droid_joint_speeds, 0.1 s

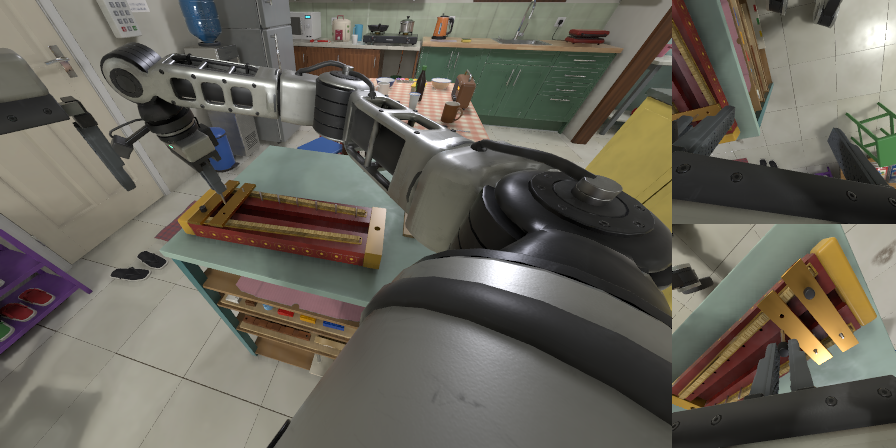R joints 91 30 -82 72 81 -105 132, 542 -213 144, 0 -17 -99, 100 -3 0, 12. L joints 118 7 -92 76 -64 97 -110, 428 -20 275, 0 0 -100, 0 100 0, 110. Torso joints 376. Base. Head -51 44. Camera 92 -63 423, 45 -55 -70, -77 -63 0

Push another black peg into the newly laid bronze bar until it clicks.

[-0.07, -0.07, -0.02, -0.04, -0.05, 0.06, 0.03, 1.00, -0.01, 0.02, 0.00, 0.01, 0.00, 0.00, -0.01, 0.00, 0.001, 0.000, 0.000, 0.00, 0.00, 0.00]
